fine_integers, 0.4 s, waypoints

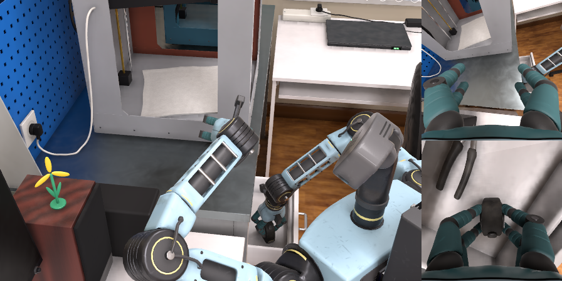R 490 -145 540, 25 -7 -97, -27 -96 0, 25, tips 19 -20 130, 19 21 131, -19 21 131, -19 -20 131. L 442 77 1043, 73 -42 -54, -63 -73 -28, 87, tips 19 51 131, 19 -52 131, -19 -52 131, -19 52 131. Camera -367 716 1773, 65 -48 -59, -60 -80 -1
48960,-14499,53984,30488,-4205,3988,2515,1858,-2050,13012,1857,2085,13087,-1857,2117,13082,-1857,-2022,13066,44235,7692,104338,24319,-11225,14637,8721,1859,5146,13131,1857,-5196,13100,-1857,-5177,13089,-1857,5180,13088

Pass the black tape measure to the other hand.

48244,-15202,58141,30494,-4210,3990,1015,1857,549,11834,1857,-1803,10793,-1857,-1806,10897,-1857,1699,10907,44218,7695,104344,24324,-11234,14637,8780,1859,5166,13128,1857,-5167,13077,-1857,-5167,13077,-1857,5169,13075
